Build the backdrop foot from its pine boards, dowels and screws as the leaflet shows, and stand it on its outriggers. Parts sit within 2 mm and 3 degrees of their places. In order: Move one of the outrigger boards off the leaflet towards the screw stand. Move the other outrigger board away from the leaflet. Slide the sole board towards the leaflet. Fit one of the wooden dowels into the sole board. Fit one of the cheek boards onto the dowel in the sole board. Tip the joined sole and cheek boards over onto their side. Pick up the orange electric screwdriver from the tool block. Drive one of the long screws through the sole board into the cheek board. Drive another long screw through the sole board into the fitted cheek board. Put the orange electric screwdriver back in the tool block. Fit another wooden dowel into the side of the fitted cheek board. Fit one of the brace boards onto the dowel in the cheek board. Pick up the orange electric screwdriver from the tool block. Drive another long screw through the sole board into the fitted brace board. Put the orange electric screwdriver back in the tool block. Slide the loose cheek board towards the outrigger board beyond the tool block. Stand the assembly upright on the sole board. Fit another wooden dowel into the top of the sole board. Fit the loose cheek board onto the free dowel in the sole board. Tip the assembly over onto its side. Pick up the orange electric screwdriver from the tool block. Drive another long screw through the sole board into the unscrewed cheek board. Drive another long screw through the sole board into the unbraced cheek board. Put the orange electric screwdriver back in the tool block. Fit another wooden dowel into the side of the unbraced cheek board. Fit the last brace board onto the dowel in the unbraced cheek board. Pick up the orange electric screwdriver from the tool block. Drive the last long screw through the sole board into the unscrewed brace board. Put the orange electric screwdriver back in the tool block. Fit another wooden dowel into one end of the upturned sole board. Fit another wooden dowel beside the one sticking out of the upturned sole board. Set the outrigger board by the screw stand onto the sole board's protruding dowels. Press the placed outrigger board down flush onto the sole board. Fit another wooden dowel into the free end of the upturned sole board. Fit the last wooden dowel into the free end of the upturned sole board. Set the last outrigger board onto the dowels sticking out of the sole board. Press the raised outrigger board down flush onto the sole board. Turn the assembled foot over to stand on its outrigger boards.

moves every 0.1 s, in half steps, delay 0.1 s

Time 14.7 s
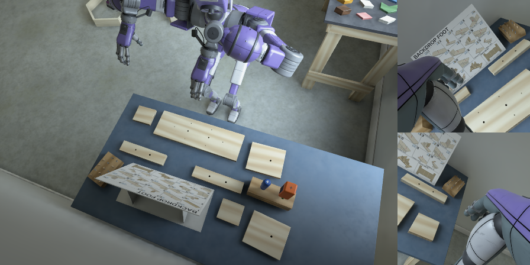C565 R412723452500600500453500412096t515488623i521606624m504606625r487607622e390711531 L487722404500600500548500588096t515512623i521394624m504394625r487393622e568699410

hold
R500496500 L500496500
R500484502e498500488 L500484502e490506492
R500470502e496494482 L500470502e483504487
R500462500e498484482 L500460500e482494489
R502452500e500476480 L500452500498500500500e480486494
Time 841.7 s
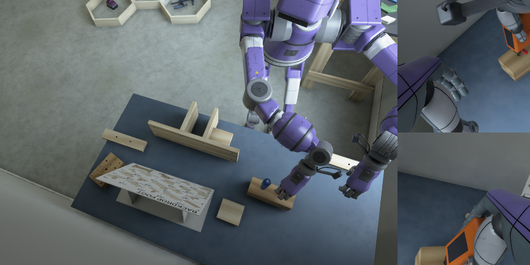C565 R569758299503599490420496440031t493520620i517563623m506570625r485570622e539702377 L617745307508599514548484586044t515483624i521424625m504424626r487423622e676703375

R500500500t518541487i502480491m499487495r502493498
Rt506515499i500493498m500495499r501498500
R501498502t500499500i500501500m500501500r500501500
Rt500499500i500501500m500501500r500501500
Rt501499500i500502500m500502500r500502500
Rt501499500i499502500m500502500r500503500
Rt505495501i499507501m500505500r501506500
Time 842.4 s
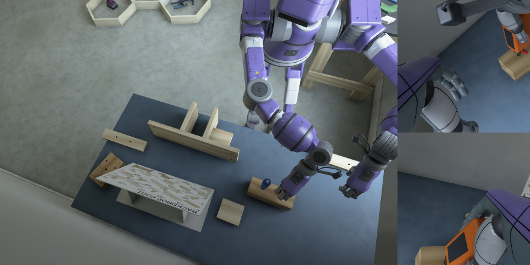C565 R569758299502599490420496440038t492517620i518566624m506573625r484573622e539703377 L617745307508599514548484586044t515483624i521424625m504424626r487423622e676703375

Rt515491503i501516501m499510500r501511499
Rt518489503i502520501m499515500r502514499
Rt515490502i503518501m498514500r502513499
Rt508495501i502509500m499508500r502507500
Rt504498501m499502500
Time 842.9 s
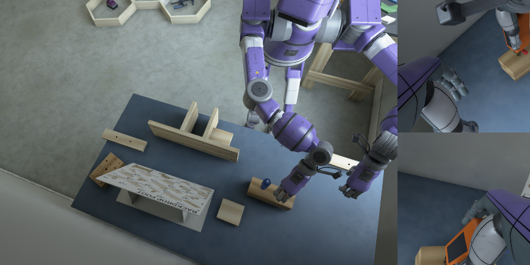C565 R569758299502599490420496440071t512504623i520588625m505591625r487590621e539702377 L617745307508599514548484586044t515483624i521424625m504424626r487423622e676703375

Rt502500501i501501500m500499500
hold
Rt501501500m500499500
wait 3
R500498500
R498486501e496484498
R499470503
R499450506
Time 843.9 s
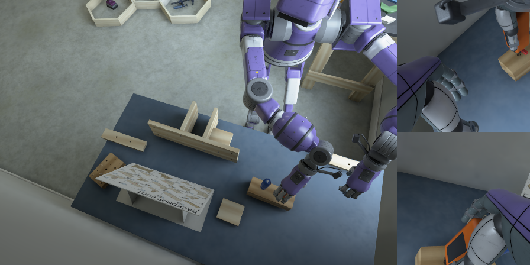C565 R569755300502599490420496440070t514504624i521589625m504590625r487590622e538700376 L617745307508599514548484586044t515483624i521424625m504424626r487423622e676703375

R499434506
R497428507
R497432507
R499448506
R501470504
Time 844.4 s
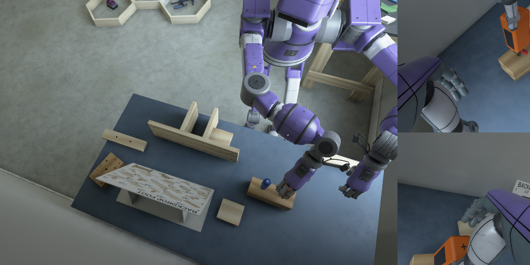C565 R569738301502599490420496440070t514504624i521589625m504590625r487590622e535691376 L617745307508599514548484586044t515483624i521424625m504424626r487423622e676703375

R501484502
hold
hold
hold
L495500513498500501500
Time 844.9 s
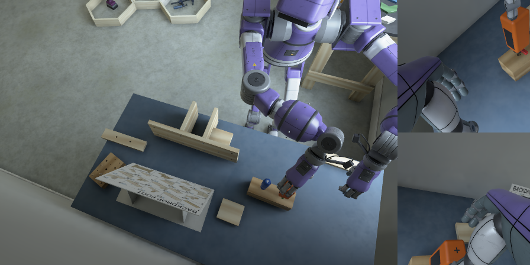C565 R569735302502599490420496440070t514504624i521589625m504590625r487590622e535690376 L617745307508599514548484586044t515483624i521424625m504424626r487423622e676703375

L489502530495502503500
L482502551492504506500
R500500500 L474504569488506508500
L471504578487506509500
L473504577488506508500
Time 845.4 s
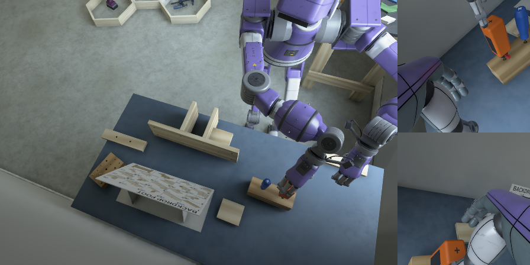C565 R569735302502599490420496440070t514504624i521589625m504590625r487590622e535690377 L611745322503600504552495585044t515483624i521424625m504424626r487423622e685706381

L479504558492504506500
L485504535495502503500
L494502516
L498500504
hold
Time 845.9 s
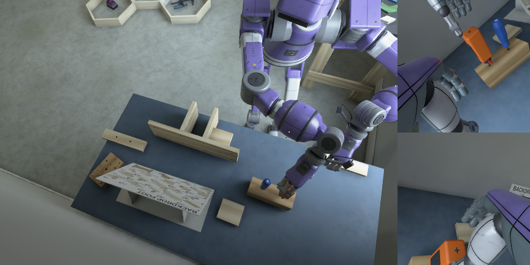C565 R569735302502599490420496440070t514504624i521589625m504590625r487590622e535690376 L608746331500600500554500584044t515483624i521424625m504424626r487423622e689707385

hold
R500486500
R500470500
R500450500e504468502
R500438500e507460503 Le503494501
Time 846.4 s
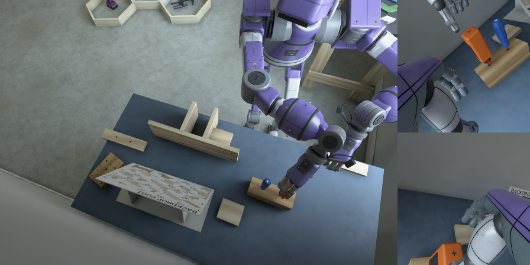C565 R569731302502599490420496440070t514504624i521589625m504590625r487590622e535689377 L608746330500600500554500584044t515483624i521424625m504424626r487423622e688707384

R500446500
R500464500
R500482500
hold
hold
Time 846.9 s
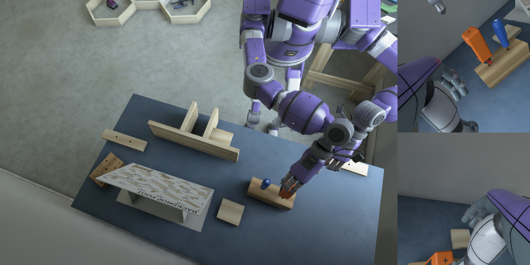C565 R569720302502599490420496440070t514504624i521589625m504590625r487590622e537682377 L608746330500600500554500584044t515483624i521424625m504424626r487423622e689706384

hold
B500498500
B500494500
B499490500
B499487500
B499484500
B499480500
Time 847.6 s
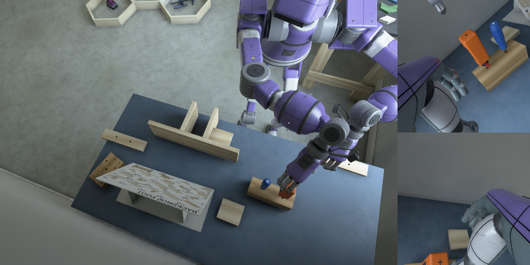C565 R564720303502599490420496440070t514504624i521589625m504590625r487590622e531682378 L603746331500600500554500584044t515483624i521424625m504424626r487423622e683707385

B498476500
B498474500
B498471500
B498469500
B498467500
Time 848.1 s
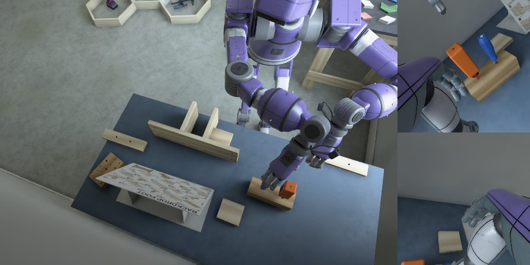C565 R550720305502599490420496440070t514504624i521589625m504590625r487590622e516682381 L589746334500600500554500584044t515483624i521424625m504424626r487423622e668707389

B498466500
B498463499
B498462499
B498463500
B497462500
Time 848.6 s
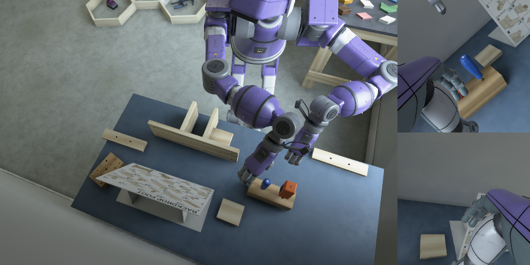C565 R530720309502599490420496440070t514504624i521589625m504590625r487590622e496682385 L569746338500600500554500584044t515483624i521424625m504424626r487423622e648707392

B497462500
B498462500
B498464500
B498466500
B498467500
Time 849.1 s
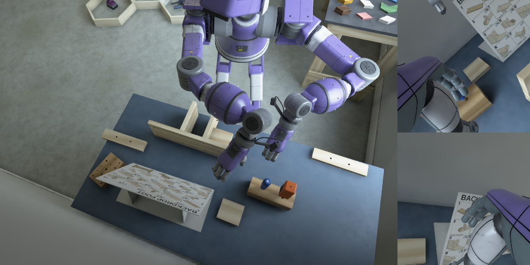C565 R512720313503599490420496440070t514504624i521589625m504590625r487590622e480682389 L551746342500600500554500584044t515483624i521424625m504424626r487423622e632707395

B498469500
B498472500
B498475500
B499478500
B499480500
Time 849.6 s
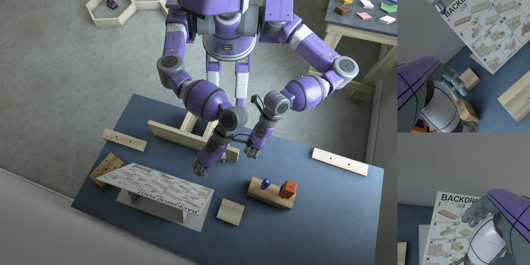C565 R496720316503599490420496440070t514504624i521589625m504590625r487590622e464682392 L535746345500600500554500584044t515483624i521424625m504424626r487423622e616707399

B499484500
B499488500
B499491500
B500495500
hold
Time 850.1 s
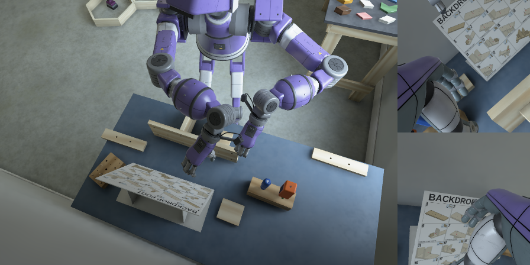C565 R487720318502599490420496440070t514504624i521589625m504590625r487590622e455682394 L527746347500600500554500584044t515483624i521424625m504424626r487423622e607707400

hold
hold
hold
hold
hold
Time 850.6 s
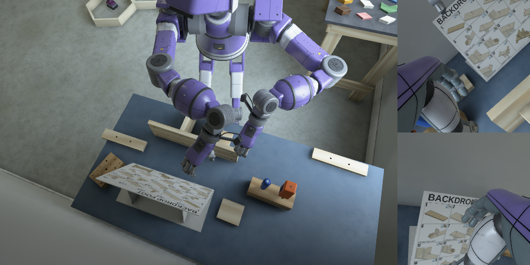C565 R487720318502599490420496440070t514504624i521589625m504590625r487590622e456682394 L527746347500600500554500584044t515483624i521424625m504424626r487423622e607707400

hold
hold
Rt501499500i500502500m500497500r500499500
Rt501494501i498507501m500483493r500489499
Rt500488500i496512500m501460474r501464485
Rt500486499i495513498m501460457r502453461
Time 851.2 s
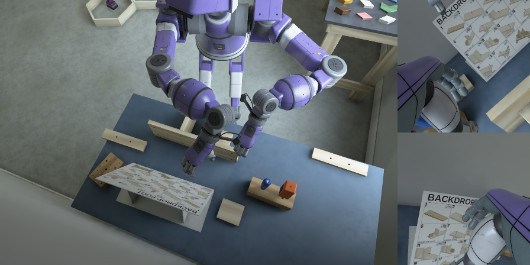C565 R487720318502599490420496440070t515498625i519597626m504568616r488574619e456682394 L527746347500600500554500584044t515483624i521424625m504424626r487423622e607707400

Rt500490498m502475463r502466452
Rr502486464
Rm500498493
Rt500499500m501500494r501499493
Rr500500496
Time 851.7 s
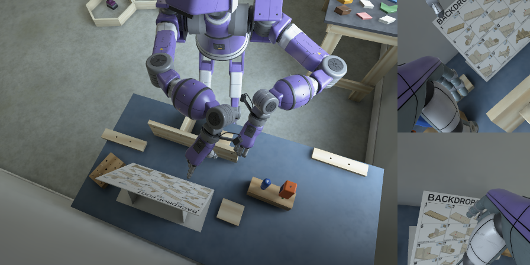C565 R487720318502599490420496440071t515488623i516605624m506543577r490540569e456682394 L527746347500600500554500584044t515483624i521424625m504424626r487423622e607707400

Rm500500497
hold
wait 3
R491506511t500503501i499490502
R478512525501498502500t500509501i499485501
R461518542504496502500t500511501i500484496
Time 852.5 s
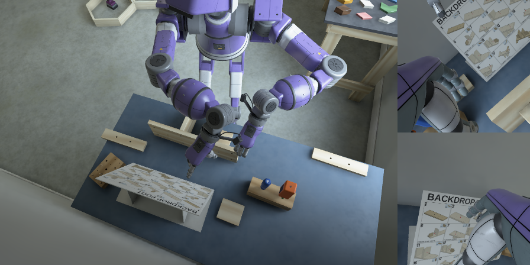C565 R487721319502599490420496440070t515488623i515603624m506543574r490540566e454682394 L527746347500600500554500584044t515483624i521424625m504424626r487423622e607706400

R447526556505496504500t500512500i500488490
R439530567506496505500t500510497i501488483
R437532570508494504500t500510491i501489487e413508526
R437532570508494504500t501512483i502490493e415494535
R437532568507496503500t500509486i501490499e420492539
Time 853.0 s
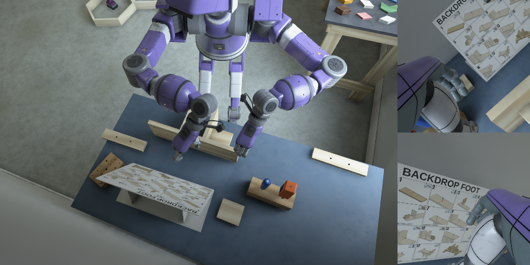C565 R472728335499600494423495436039t515507621i516578609m506543574r490540566e431685398 L527746347500600500554500584044t515483624i521424625m504424626r487423622e607706400

R432534564508496504500t500511491i501488500e424502541
R427534556508494504500t501510497i501495500e430508543
R421534540506494505500t502510499i501495500
R413542529506496505500t501509499
R413546521508496504500t501507500
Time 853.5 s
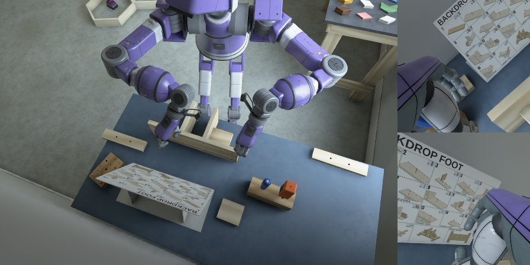C565 R450738351495600500427496432014t517525607i518565608m506543574r490540566e407688413 L527746347500600500554500584044t515483624i521424625m504424626r487423622e607706400

R412540520507496503500t500498499i500498499
R412540520505494504500t500498499i501496498m500500498r500501498e448514558
R410540518505494504500t500501500i499500500m500501500r500501500e454518556
R412540517505496504500i499501500m500500501
R409544519506496505500r500500501
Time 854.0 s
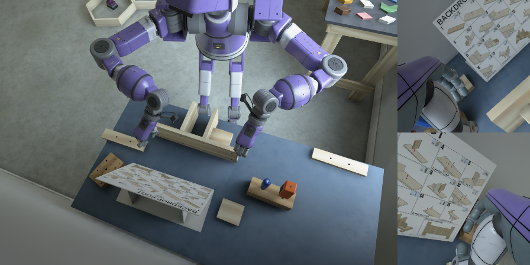C565 R426750357491599505430498428010t517528606i518562607m506544573r490541565e394694428 L527746347500600500554500584044t515483624i521424625m504424626r487423622e607707400

R409540519503494505500t500501499i500498499m501500500
R410540518503496505500t500501500i500500501m500501500
R413540514505496504500t500501500e481510542
R410540507505496504500i500501500e485504535
R414538491503494505500
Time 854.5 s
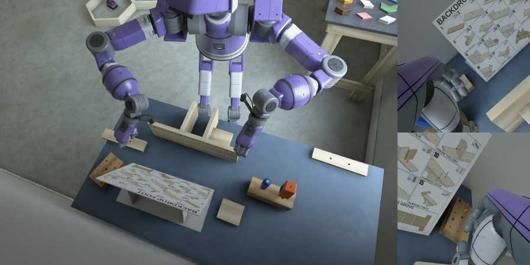C565 R400761362487599510434498425008t518530606i518563608m506544574r490541566e387697442 L527746347500600500554500584044t515483624i521424625m504424626r487423622e607707400

R417536475503494505500m500499500
R419534464505496504500
R417534458505496504500
R419534456503496505500
R420536455503496505500
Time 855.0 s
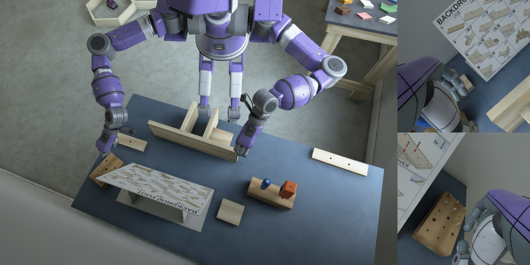C565 R376772354483597514437500422007t518531606i518563607m506543574r490541566e389701437 L527746347500600500554500584044t515483624i521424625m504424626r487423622e607707400

R431536460502496503500e527516455
R443538467502496503500
R465542478
R486544490
R498534497498500501500
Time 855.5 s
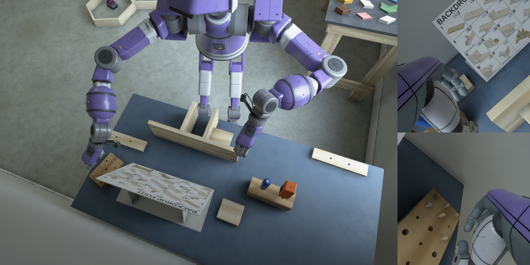C565 R361781346480597516440501420007t518531606i518563607m506543574r490541566e395706428 L527746347500600500554500584044t515483624i521424625m504424626r487423622e607706400

R501522497
R503510498
R502504499
hold
hold
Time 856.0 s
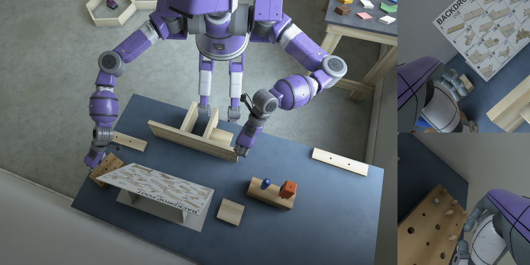C565 R361786346479597516440500420007t518531606i518563607m506543574r490541566e397709426 L527746347500600500554500584044t515483624i521424625m504424626r487423622e607706400

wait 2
R500504500
R500508500
R501516497
R501520497
R501522497
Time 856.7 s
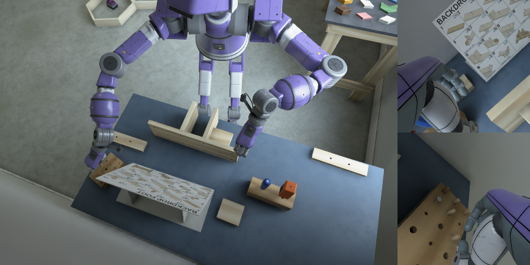C565 R361790345479597516440500420007t518531606i518563607m506543574r490541566e398711425 L527746347500600500554500584044t515483624i521424625m504424626r487423622e607707400

R499520498
R500514500
R500508500
hold
R500502500
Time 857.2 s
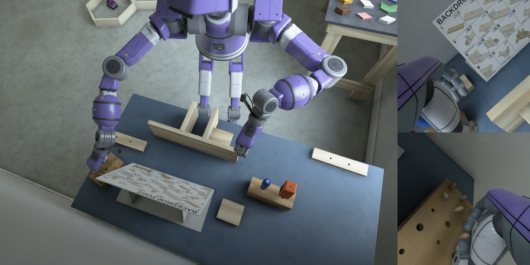C565 R361793345479597516440500420007t518531606i518563607m506543574r490541566e400713424 L527746347500600500554500584044t515483624i521424625m504424626r487423622e607707400

hold
hold
hold
Rt500505500i500496500
hold
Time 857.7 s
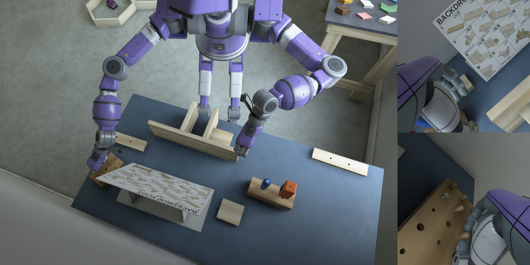C565 R361793345479597516440500420007t518531606i518563607m506543574r490541566e400713423 L527746347500600500554500584044t515483624i521424625m504424626r487423622e607707400

Ri500495500
Ri501495500
Rt500501500i501495500
Rt500501500i501495500
Rt500498500i500499500
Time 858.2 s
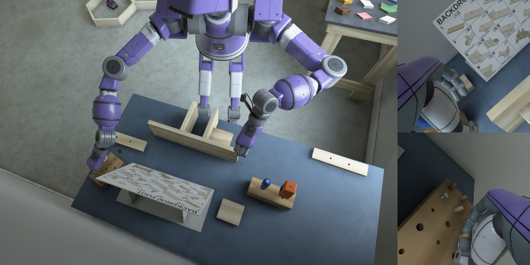C565 R361793345479597516440500420000t517536607i519556608m506543574r490541566e400713423 L527746347500600500554500584044t515483624i521424625m504424626r487423622e607707400

Rt500501498i500498498m500501499r500500499
Rt501504497i501497497m500500497r500500497
Rt501506497i501496497m500500497
Rt501504498m500500497r500500497
Rt500505498i500495498m500500497r500500497
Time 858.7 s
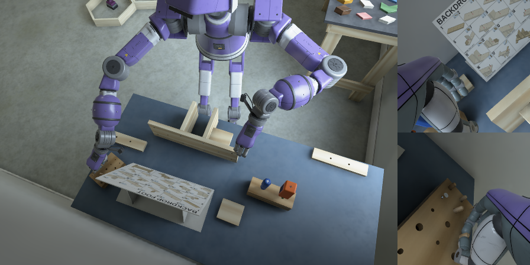C565 R361793345479597516440500420000t518536605i519555607m506543571r490541563e400713423 L527746347500600500554500584044t515483624i521424625m504424626r487423622e607707400

Rm500500497
Rm500500497r500500497
Rt501505498m500500497
Rm500500497r500501497
hold
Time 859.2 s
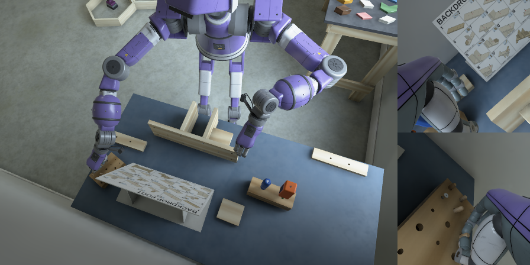C565 R361793345479597516440500420000t517537605i519555607m506543567r490541559e400713423 L527746347500600500554500584044t515483624i521424625m504424626r487423622e607707400

Rm500500497r500501498
R500498500
R500494500m500501498r500501499
R498490501
R500486500
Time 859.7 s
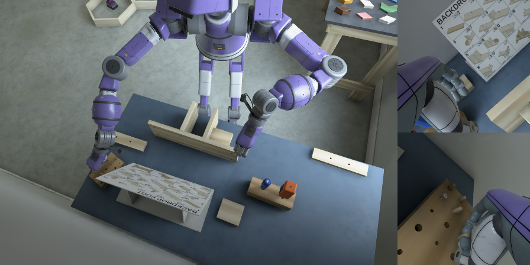C565 R361792345479597516440500420000t518537605i519555607m506544563r490543556e399712424 L527746347500600500554500584044t515483624i521424625m504424626r487423622e607707400

R500480500
R500472500
R500464500
R500460500
R500466500e492476506
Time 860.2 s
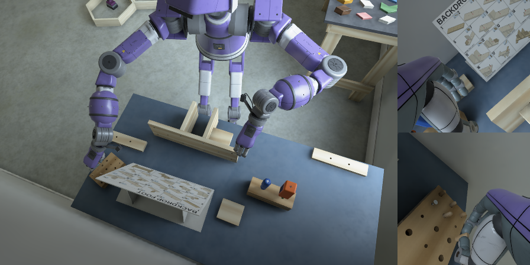C565 R361784345479597516440500420000t518537605i519555607m506544563r490543556e397708426 L527746347500600500554500584044t515483624i521424625m504424626r487423622e607707400

R500478500
R500488500
R500496500
hold
hold
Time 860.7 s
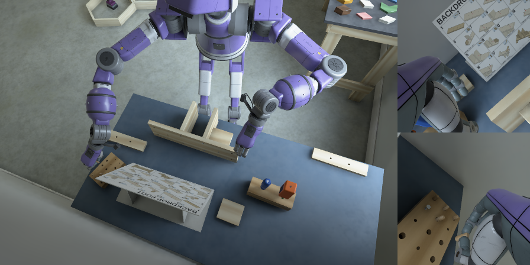C565 R361780345479597516440500420000t518537605i519555607m506544563r490543556e396706427 L527746347500600500554500584044t515483624i521424625m504424626r487423622e607706400

L490502510t500499500i500501500m500502499r500502500
L476506519501498502500t500493500i500507500m500508499r500507500
L460512533503496505500t500488500i500512500m500512500r500512500
L444514546503494508500i500512500m500511500r500512500
L435516554503492508500t500491500i500505500m500504500r500505500
